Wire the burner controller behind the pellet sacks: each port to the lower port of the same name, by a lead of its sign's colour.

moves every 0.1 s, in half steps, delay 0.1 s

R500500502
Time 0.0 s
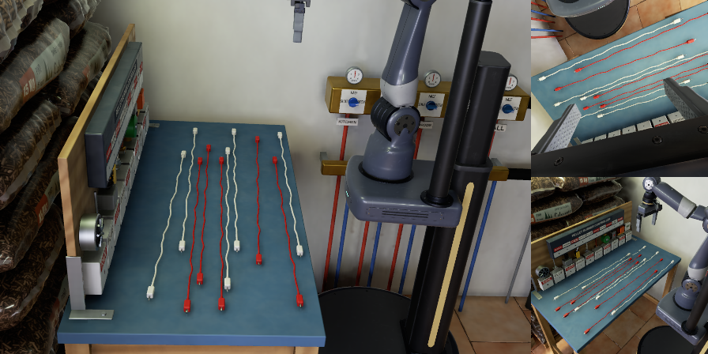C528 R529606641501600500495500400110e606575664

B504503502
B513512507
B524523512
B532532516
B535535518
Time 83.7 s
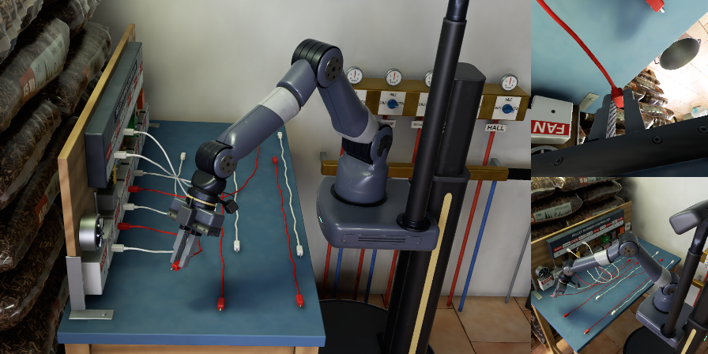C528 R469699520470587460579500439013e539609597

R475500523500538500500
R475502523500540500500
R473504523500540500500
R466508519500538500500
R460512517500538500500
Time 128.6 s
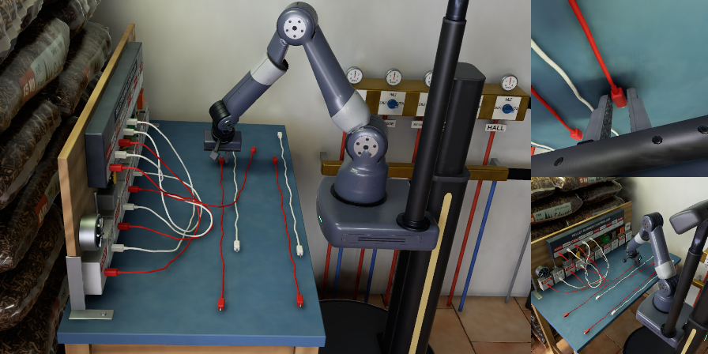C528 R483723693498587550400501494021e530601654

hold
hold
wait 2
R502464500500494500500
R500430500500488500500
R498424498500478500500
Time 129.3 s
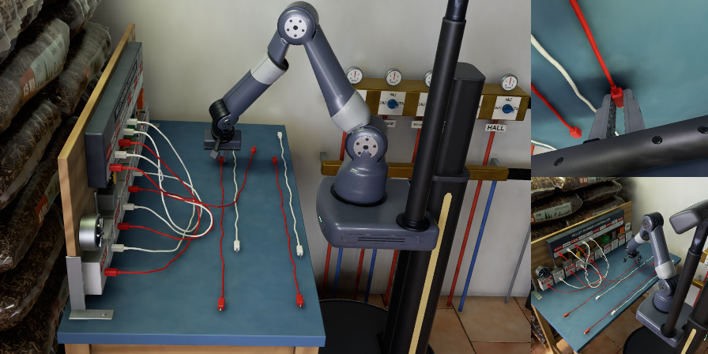C528 R483720693497587550400501492013e533599654

R494432496500468500500
R492444494500462500500
R488456492500462500500
R482466488500462502500
R478474483500462502500
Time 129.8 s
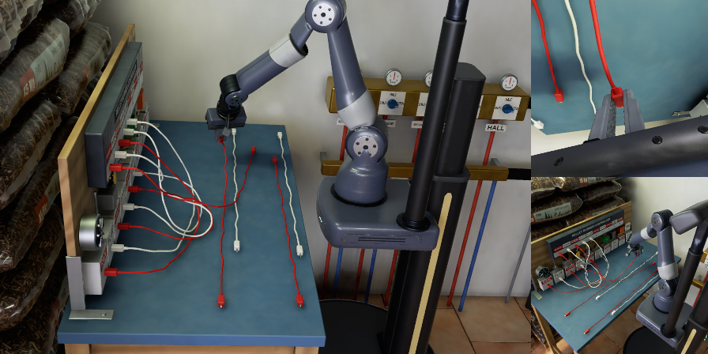C528 R481703691482587547407501464013e548591651

R471480475500462500500
R463486471500460500500
R457492467500460500500
R453496463500462500500
R451498461500462500500
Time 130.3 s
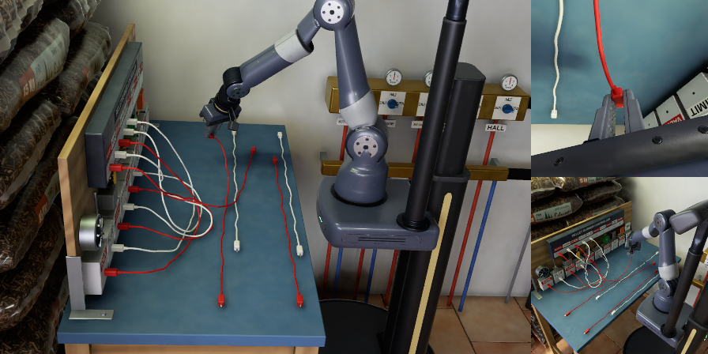C528 R472698684466587537426500432013e552589650

R453500463498462500500
R451502461498460500500
R451504463500462502500
R449508467500462502500
R447512469500462500500
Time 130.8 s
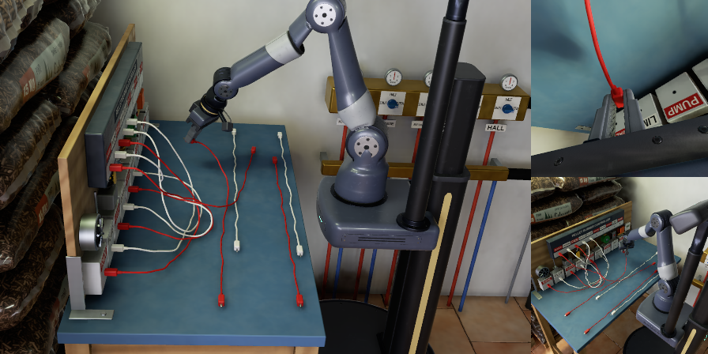C528 R458699673455587522456500410013e547591650

R443520475500462500500
R442526483500462500500
R436534490500462500500
R430538492500462502500
R434536494500472502500
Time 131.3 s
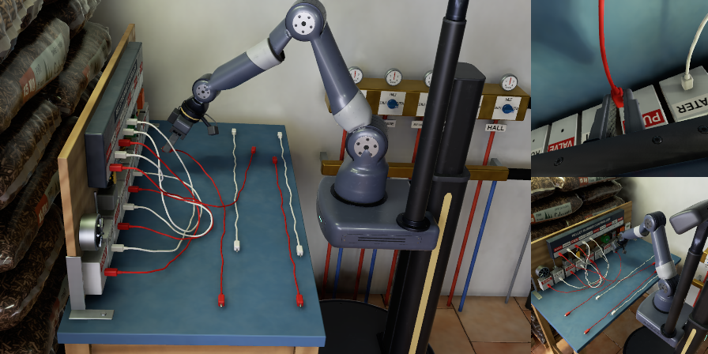C528 R441705667451587504490499400013e534599653

R446528497500486500500
R472514497
R492504498
hold
hold
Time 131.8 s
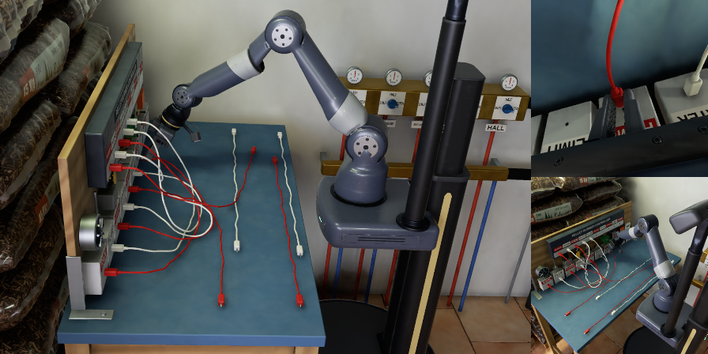C528 R429712666450587498504499400013e523607655

R498498500500498500500
R492498500
R488498502
R486498500500500502500
R488496500
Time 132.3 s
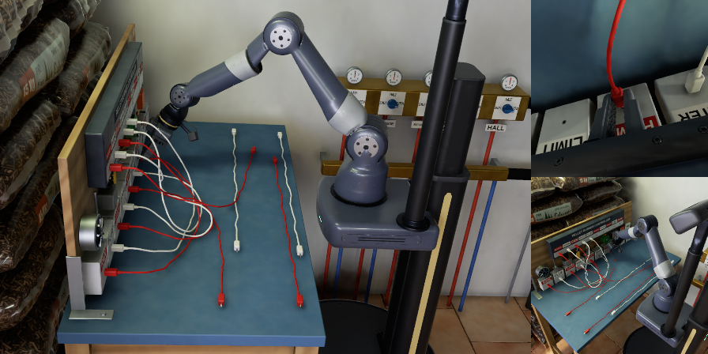C528 R427712666450587497504499400013e522608655

R488496500
R482494500500500504500
R478494501500500506500
R474494501500500508500
R474494501
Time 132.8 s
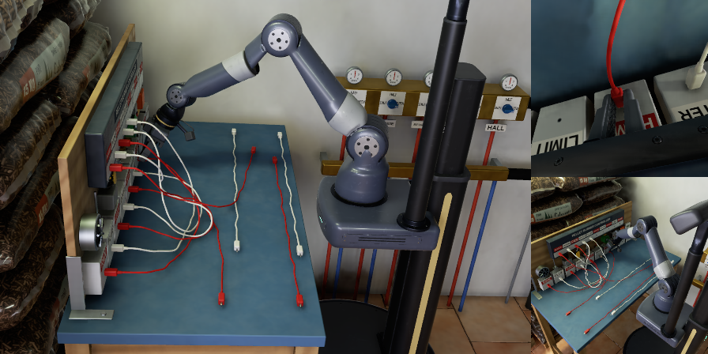C528 R425712666451587496505499400013e521610655

R476494501500502508500
R478494501
R486496502500500506500
R496496502502500504500
R502496502502500502500
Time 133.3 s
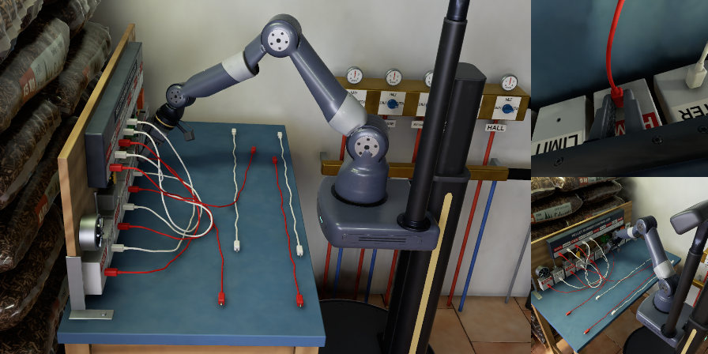C528 R425712666451587497505499400013e520610655

R506498502
hold
hold
R504498502500500500515
hold
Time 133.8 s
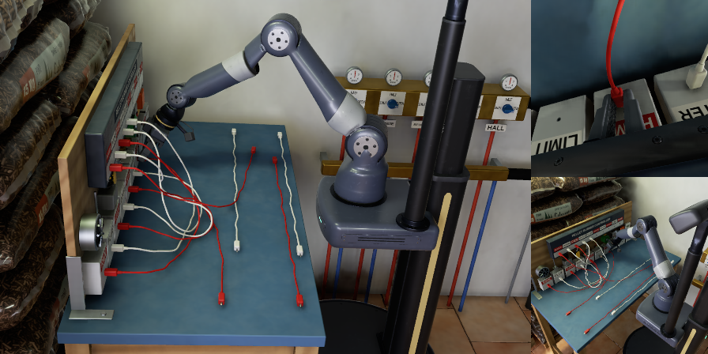C528 R425712666450587497505499400013e521609655

hold
R504498500
R506494500
R520472504500504500500
R540448509500508500500
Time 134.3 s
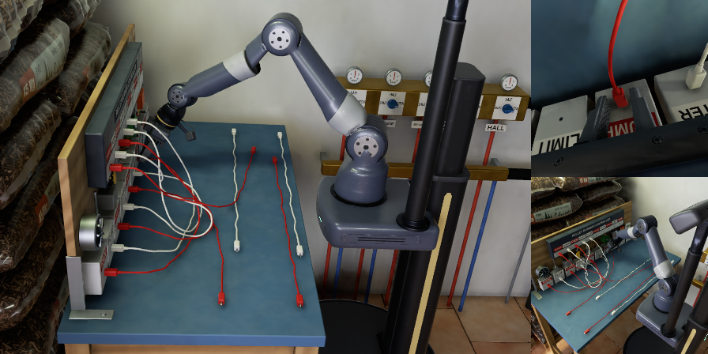C528 R426711666450587497504499400028e521609655

R557438521500518500500
R567442534500530500500
R565456546500536500500
R561472557500536500500
R558484567500538500500
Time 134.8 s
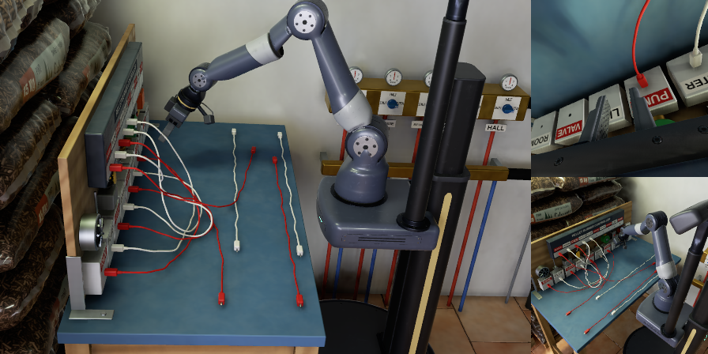C528 R442697675450586509480499402028e537597654

R556488573500538500500
R554492577500536498500
R554494579500536498500
R554496585500538500500
R552498583500538500500
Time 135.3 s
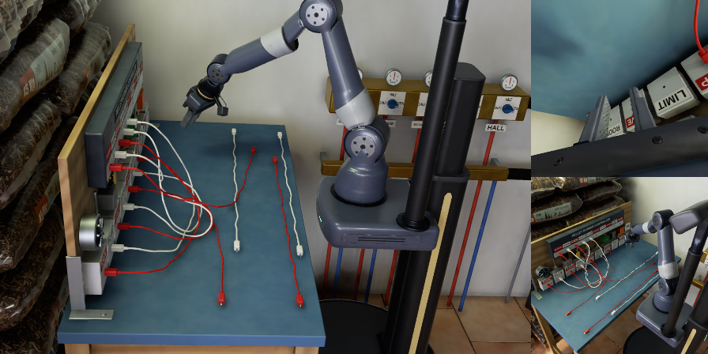C528 R457695696457587526447499415028e545593657

R554500583500538500500
R554500587502538500500
R554502587502538500500
R554502585500538498500
R554504583500536498500
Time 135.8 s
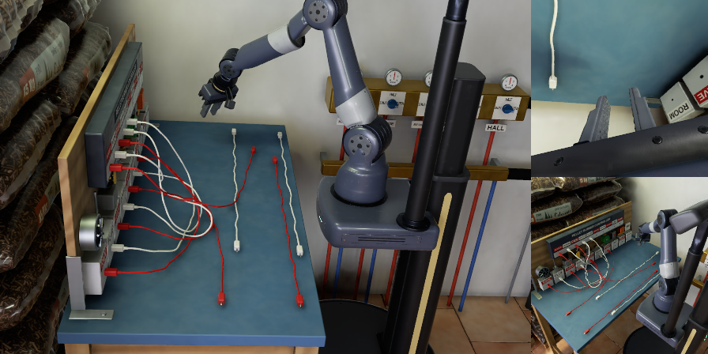C528 R471695719469587539421499439028e548592662

R554506583500536500500
R552510581500538500500
R552520579502538500500
R548538573502536500500
R544554565500534500500
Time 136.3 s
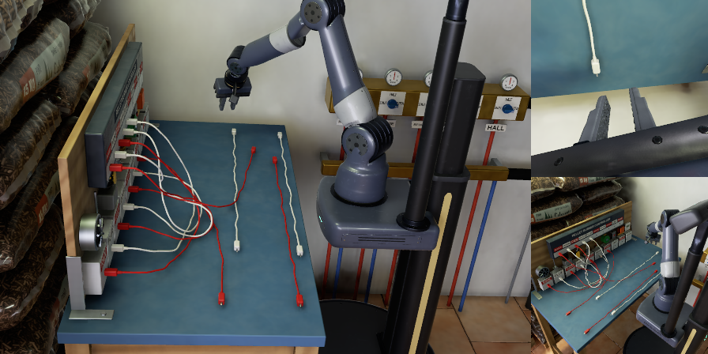C528 R485699741485587547405499470028e548595671

R529560545500526500500
R517558524500514500500
R508536508500506500500
hold
hold
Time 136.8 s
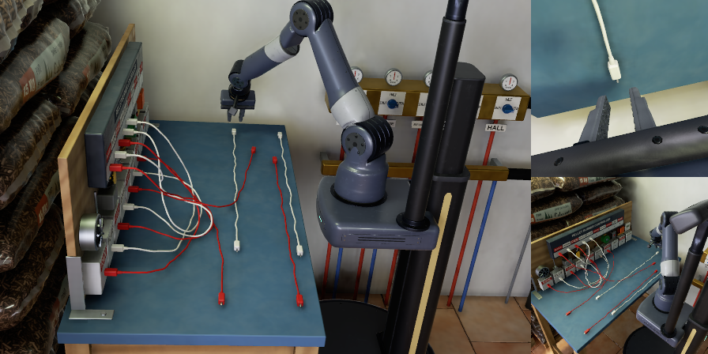C528 R491712750493587549401499487028e542603681

hold
R500498500
R500504498502504500494
R500516494502510498500
R500528492500512498500
R500534494500510500500
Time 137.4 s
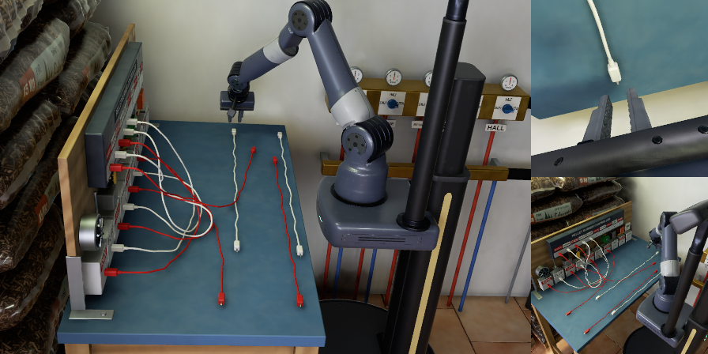C528 R491714750495587550400500490022e540604681

R500536498500506500500
R500534498
R500522498
R502510498
hold
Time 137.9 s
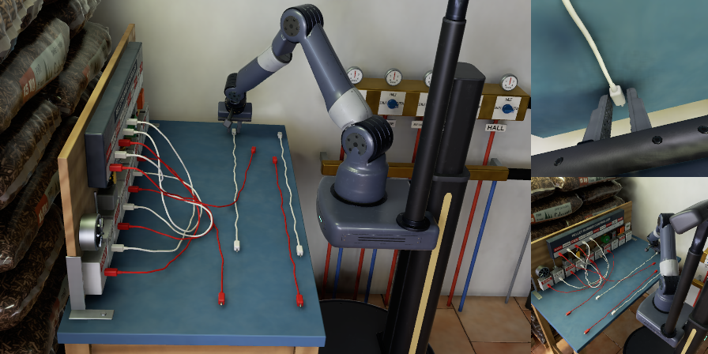C528 R490723749498587550400501495022e535608683

hold
R502498500500500500478
hold
hold
hold
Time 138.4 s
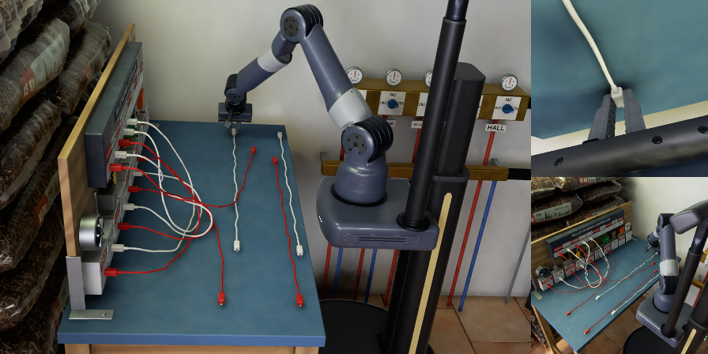C528 R491723749498587550400501495013e535609684

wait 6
R500500498
hold
hold
R500468496500496500500
R498436496500492500500
R496422492500482500500
R494426490500472500500
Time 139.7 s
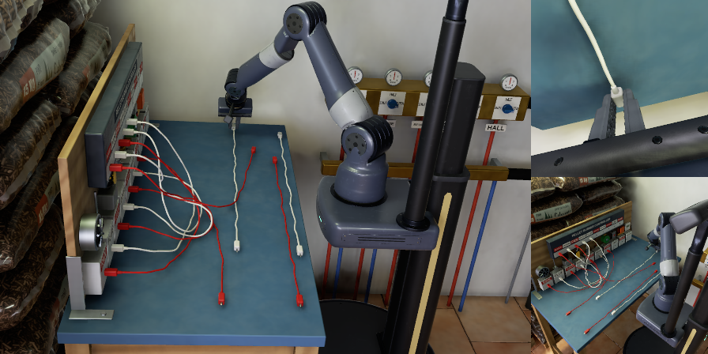C528 R490716748497587550400501492013e538605681

R488440482500466502500
R481458472500464502500
R473468461500464500500
R467478449500464500500
R461484441500462500500
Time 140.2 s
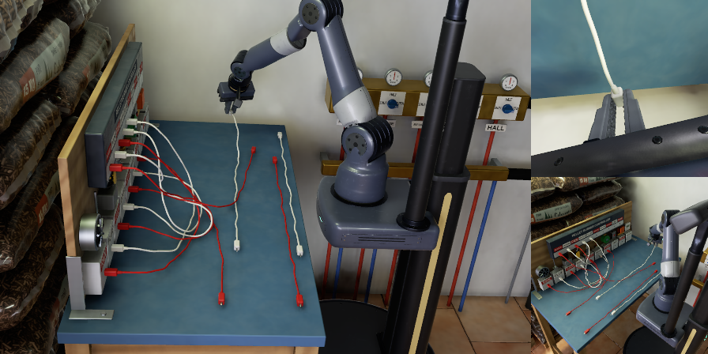C528 R486702742481587546407500462013e547596673

R460488437500464500500
R456492431500464500500
R456496429500464500500
R452498427498464500500
R452498429498464500500
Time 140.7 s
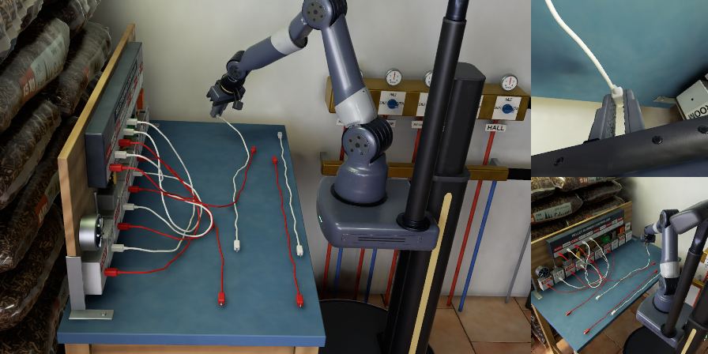C528 R474699724466586537426501432013e548594666

R452498431500464500500
R452500429500464502500
R452504431498464502500
R452506435498464500500
R451508439500464500500
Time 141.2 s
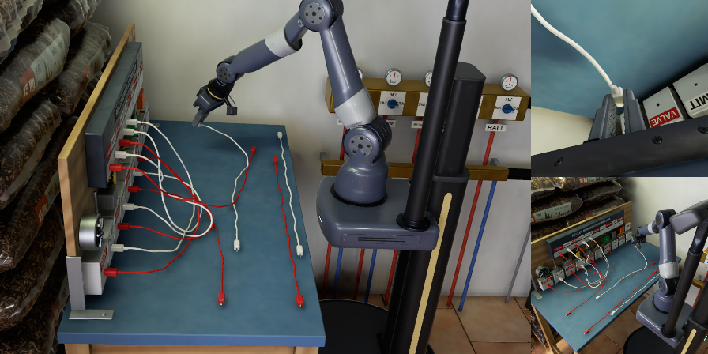C528 R460699705455586523453500412013e545594662

R449512445500464500500
R445518455500464500500
R439524465500464500500
R431532478500464500500
R428538488500468502500
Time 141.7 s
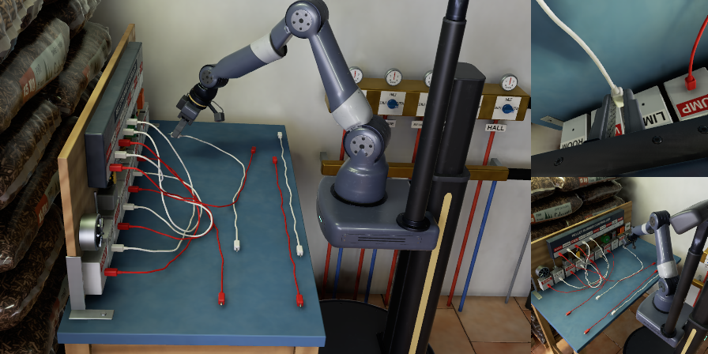C528 R445704691451587507486500401013e535599662

R436534494500478502500
R450524497500488500500
R472512499
hold
hold
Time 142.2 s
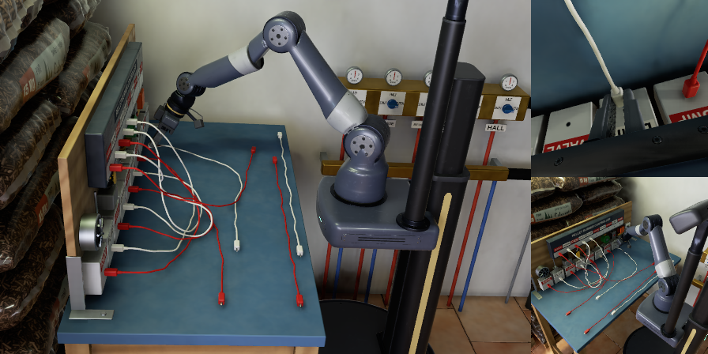C528 R429712689451587498504500400013e523611666

hold
hold
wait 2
R502498502
hold
hold
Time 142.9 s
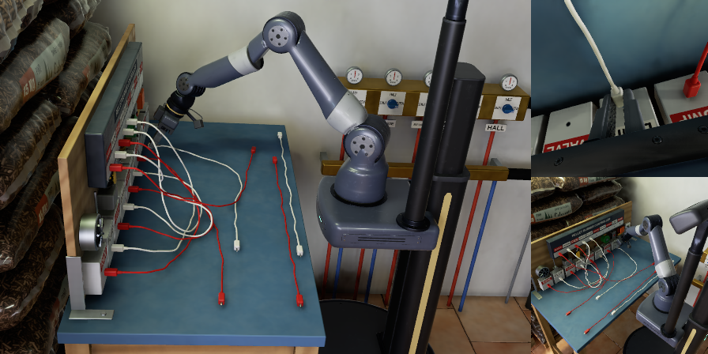C528 R430712689450587498504500400013e523610666

hold
R498498500
R492498500
R488498500
R484496500
R482496498500498502500
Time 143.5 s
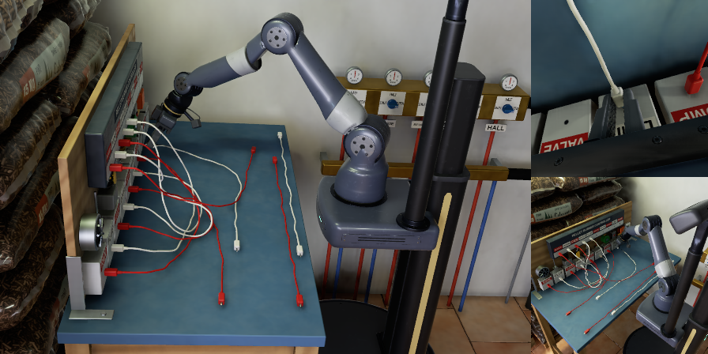C528 R427712689450587498504500400013e522611666

R480494500
R480494500500500504500
R478494501500502506500
R476496501500502508500
R476496501500500508500
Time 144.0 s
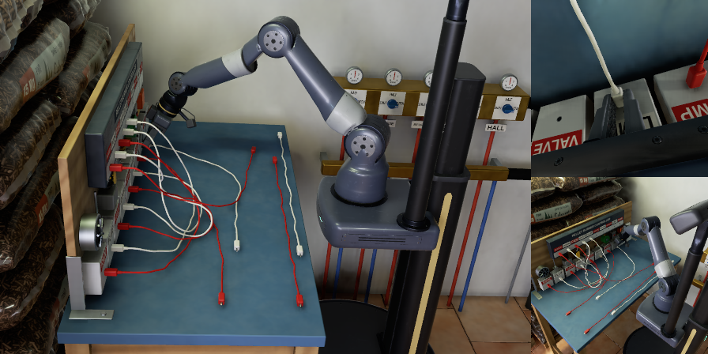C528 R424712689450587497505499400013e520614666

hold
R478496501
R486496500500500506500
R496498502500500504500
R502498502500500502500
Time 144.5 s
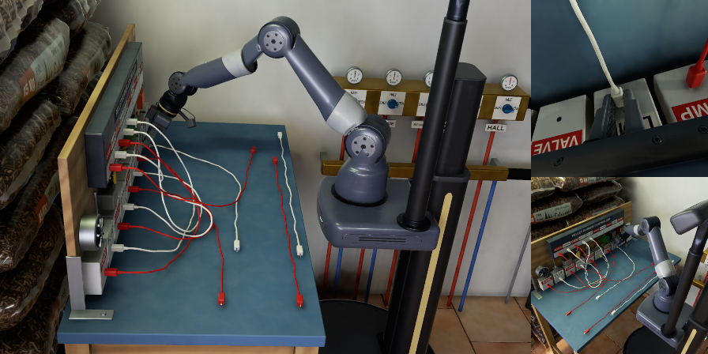C528 R424712689450587497505499400013e520614667

R504498502
R504498500
hold
hold
R504498500502500500515
hold
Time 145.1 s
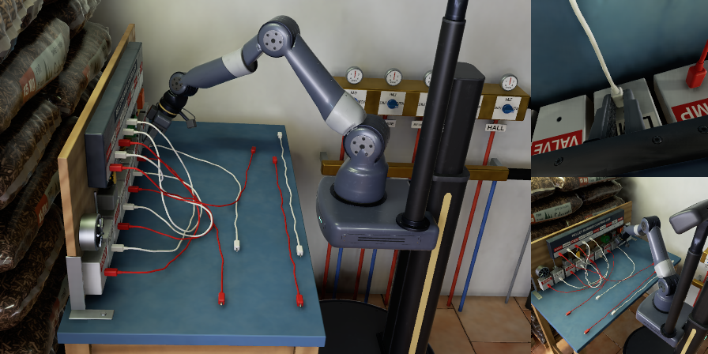C528 R424712689450586497505499400013e520614667

hold
R502498500
R504496500
R518478502500504500500
R538456505500508500500
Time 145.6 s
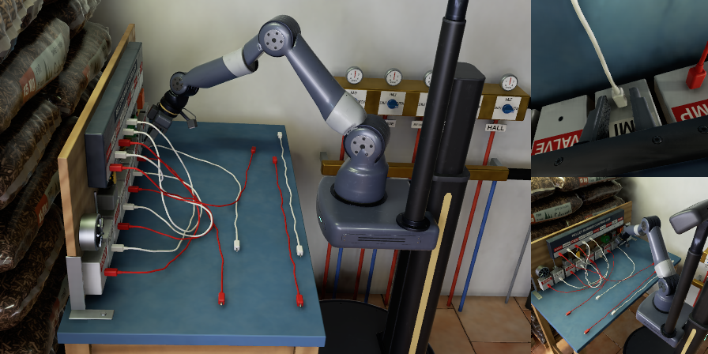C528 R425711689450587498504500400028e520613666

R562446513500516500500
R580448518498526500500
R589458522498532500500
R585472526500534498500
R583480532500536498500
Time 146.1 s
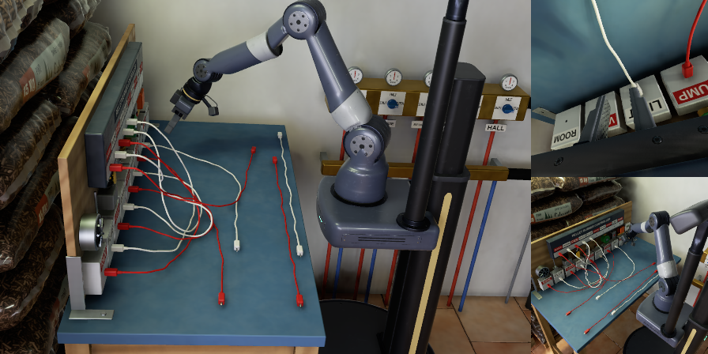C528 R444699693450586508483499402028e535600663

R585486538500536500500
R583490542500536500500
R583492546500536498500
R581494548500536498500
R583496552500536500500
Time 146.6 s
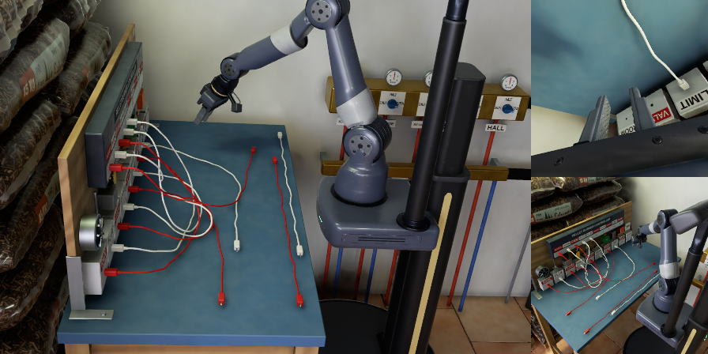C528 R467696705457587524450499413028e549591660

R583498554500536500500
R583500554500536498500
R583500556500536498500
R583500556500536500500
R583502556502536500500
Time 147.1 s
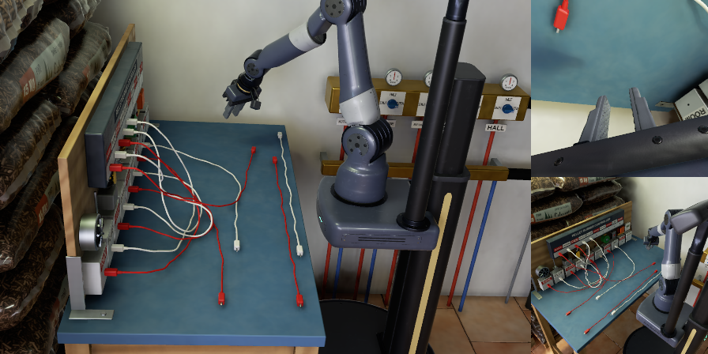C528 R490696720467587537424499435028e559588660

R583504556502538498500
R583504556500538498500
R583506554500536500500
R583510554500536500500
R581516554500536500500
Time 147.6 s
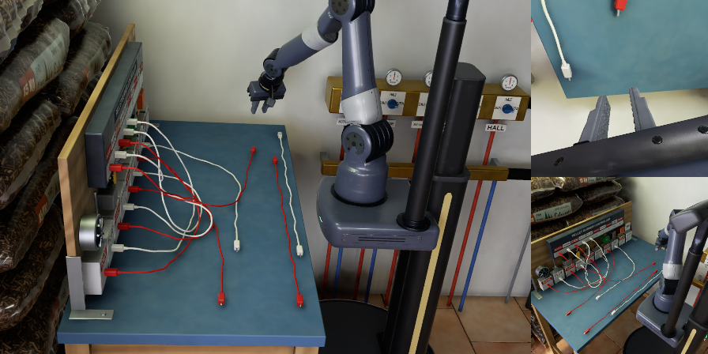C528 R513697735482587546406499466028e565587663

R573532548500534498500
R567548542500534498500
R551560531500526500500
R530560519502516500500
R512540508
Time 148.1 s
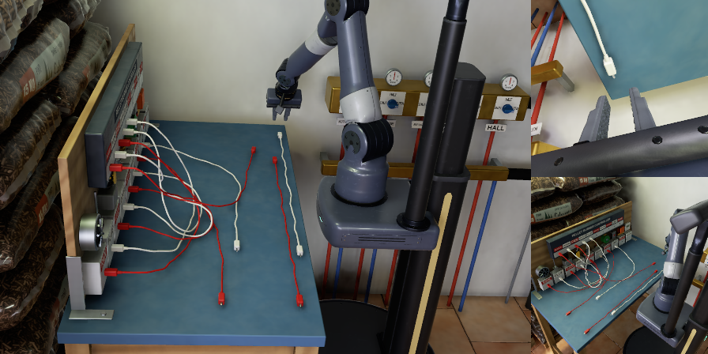C528 R530709746496587549400499493028e563591673

R502514500500502500500
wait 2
R500498500
hold
R500506500500500500494
R500528500500500498500
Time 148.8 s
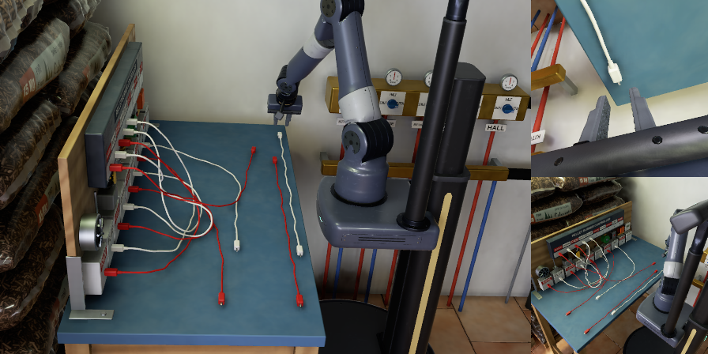C528 R531713747497587549400499495028e561593677

R498544500
R498546500
R500536498
R502518498
hold
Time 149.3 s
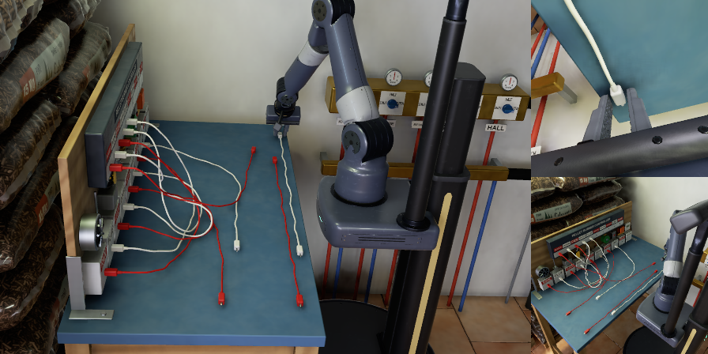C528 R530723747498587549400500495022e556597683

hold
R500498500500500500478
hold
hold
hold
hold
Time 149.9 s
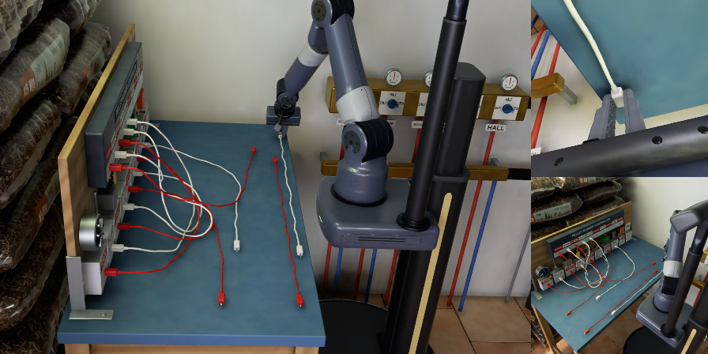C528 R531723747498587549400500495013e556598684

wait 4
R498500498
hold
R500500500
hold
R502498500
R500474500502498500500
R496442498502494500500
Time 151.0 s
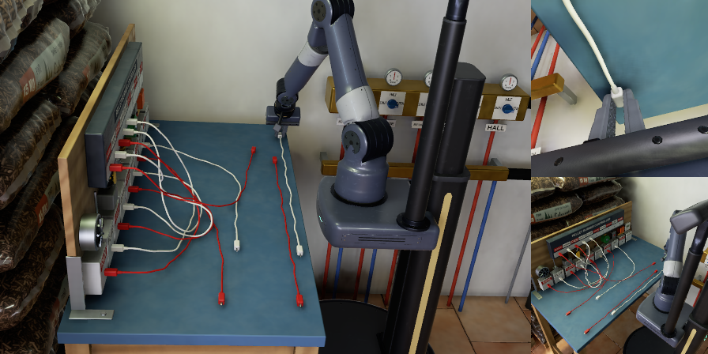C528 R530722747498587549400500495013e556598684

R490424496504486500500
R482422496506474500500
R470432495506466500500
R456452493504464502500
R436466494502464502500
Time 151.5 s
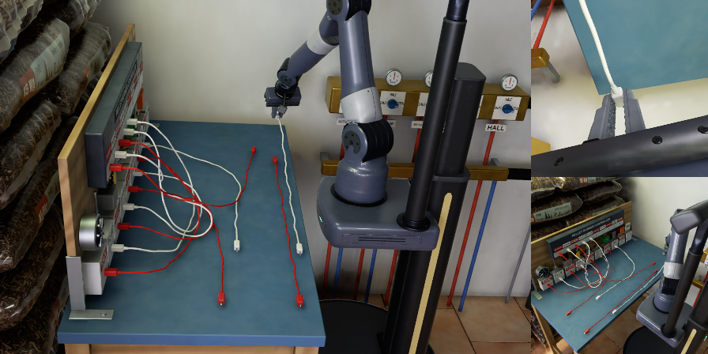C528 R525704746487585551403501474014e564590672

R424474492500464500500
R414482490500462498500
R410488488500462500500
R408490488498462500500
R408490488498464500500
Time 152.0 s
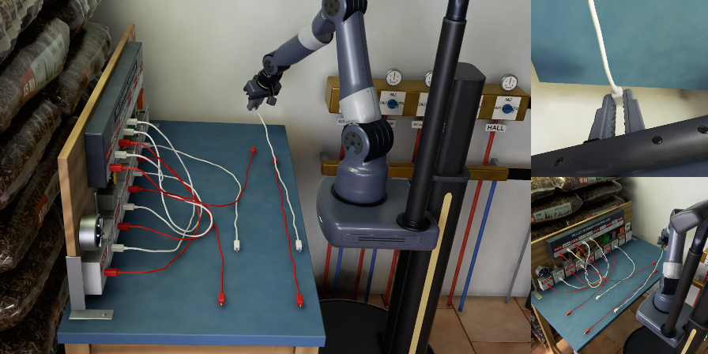C528 R502698743470585544418500443013e561590670

R408492488500464500500
R410494488500462500500
R408496488498462500500
R412498488498464498500
R412502486500462498500
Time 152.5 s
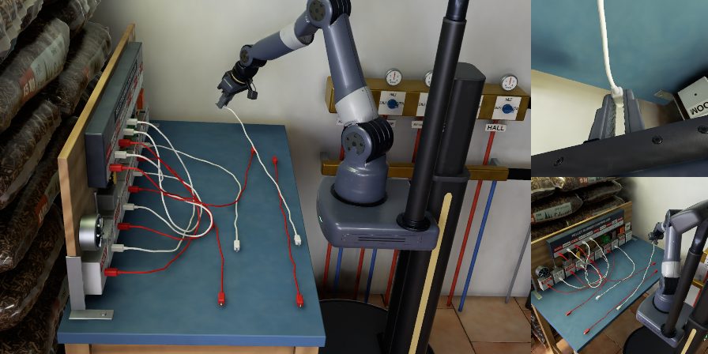C528 R477697740458586530442500418013e552595675

R412506488500462500500
R414514490500464500500
R416520492500464500500
R418526490500464500500
R418534492500464498500
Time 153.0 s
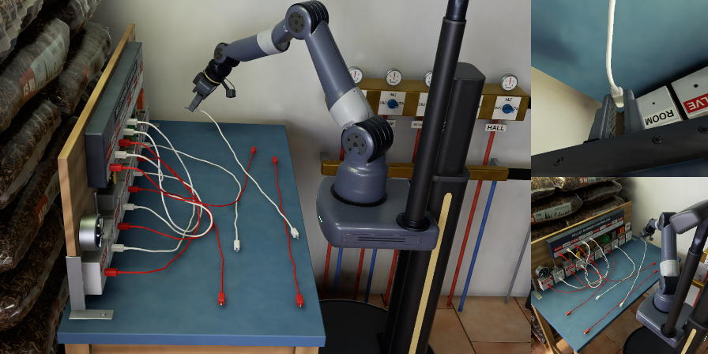C528 R452701737451586513474500403013e539605682

R418538492500466498500
R414540492500468500500
R424534494500476500500
R442526495500486500500
R466514497
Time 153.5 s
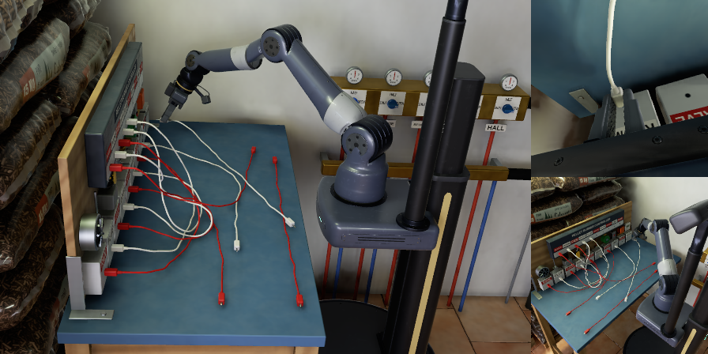C528 R430711735451587499502500400013e523625689

hold
R502496500500500502500
hold
hold
hold
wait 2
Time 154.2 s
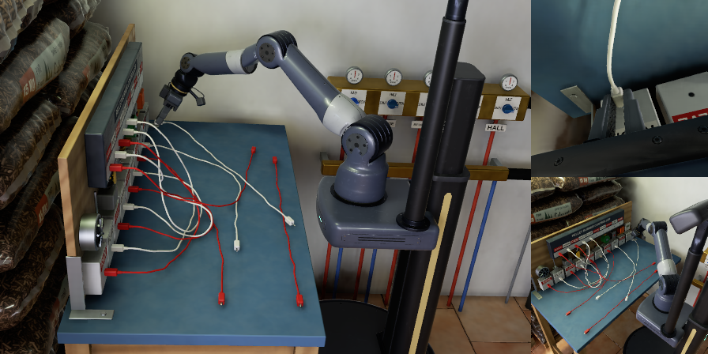C528 R427713735451587498504500400013e520630690

R502496498
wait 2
R502498500
hold
R500498500
R496496498
R492494496
R488496498
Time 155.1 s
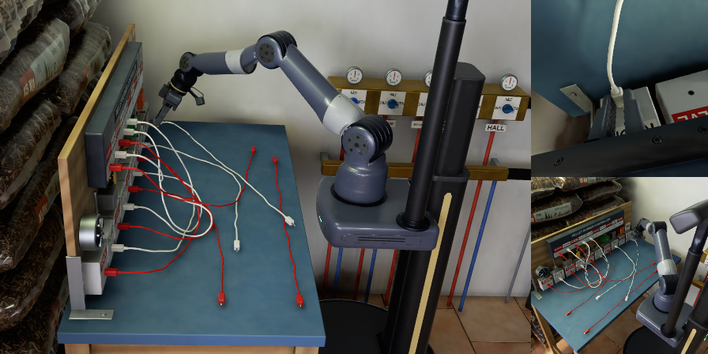C528 R427712735451587498504500400013e520630690

R484496498
R482496498500498502500
R480494500
R478494501500500506500
R476494501
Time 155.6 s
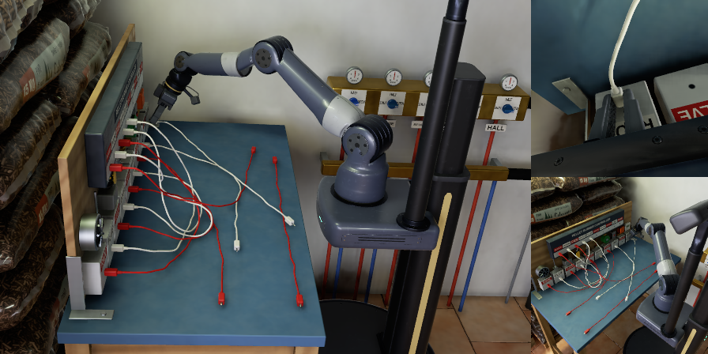C528 R423712735452587497505499400013e517634690

R474494501502502508500
R476494501502502508500
hold
R480494500
R490496502502502506500
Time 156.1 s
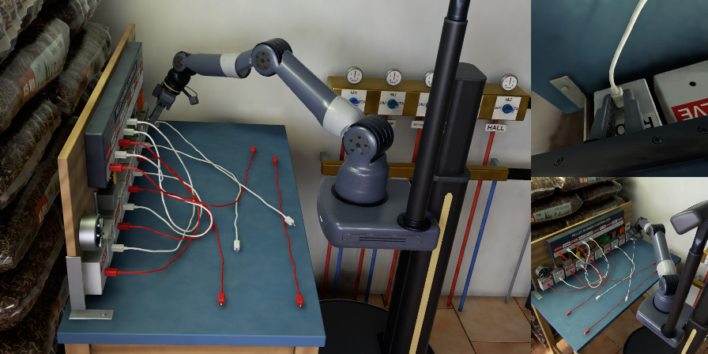C528 R422712735451587497505499400013e517636690

R498496502502500504500
R502496502500500502500
R504496500
R504498500
hold
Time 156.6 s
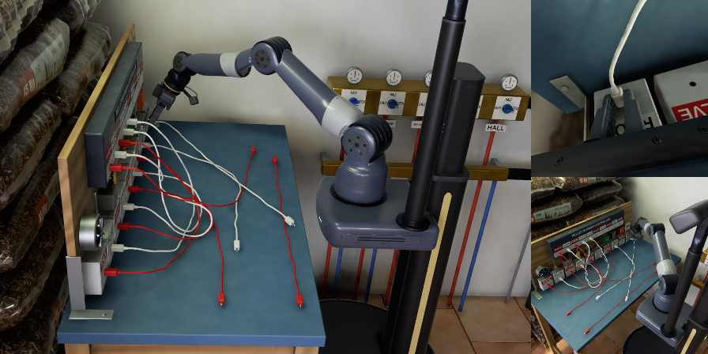C528 R422712735451587497505499400013e517634690

hold
R504496500500500500515
hold
hold
hold
R510488498
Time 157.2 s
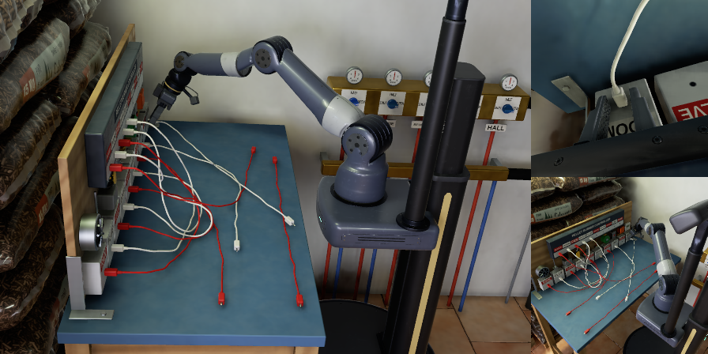C528 R422712735451587497504499400028e517634690

R528464495
R548442485502498500500
R563440464502492500500
R573446444500488498500
R574462428498486498500
